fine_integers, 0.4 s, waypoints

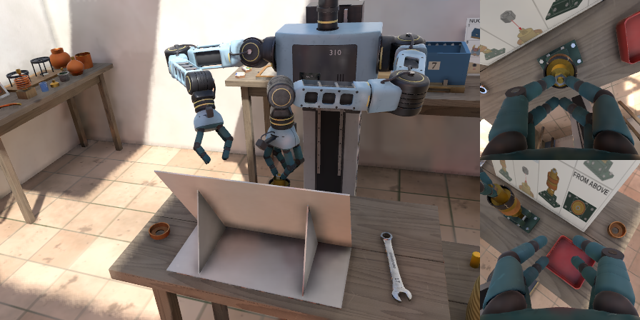R 449 -247 958, 47 33 -82, 58 -82 0, 36, tips 19 -26 131, 19 26 131, -19 26 131, -19 -26 131. L 461 -46 944, 0 0 -100, -44 -90 0, 13, tips 18 15 131, 19 -14 131, -19 -8 128, -19 6 128. Base. Camera 1336 197 1503, -80 -34 -50, -34 94 -9
44929,-24709,95773,-26999,-8574,-8551,3598,1858,-2598,13134,1857,2620,13135,-1857,2580,13133,-1857,-2618,13134,46117,-4561,94371,-30600,7106,74,1319,1817,1501,13051,1857,-1438,13089,-1857,-839,12832,-1857,633,12773,0,0,0

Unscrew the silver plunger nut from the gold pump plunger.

44877,-24670,95783,-26976,-8584,-8545,3605,1858,-2601,13130,1857,2576,13127,-1857,2589,13127,-1857,-2574,13126,46268,-6403,94400,-30014,-9292,104,0,1859,796,12873,1857,-338,12696,-1857,-560,12784,-1857,346,12676,-1,7,0
